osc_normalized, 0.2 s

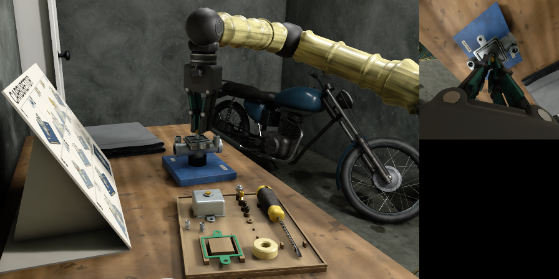R 694 -239 937, 2 0 -100, 84 -55 1, 8. Camera 746 655 1164, -8 -96 -28, -100 8 1

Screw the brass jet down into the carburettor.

[-0.024, 0.019, 0.000, -0.004, 0.010, -0.404, 1.00]
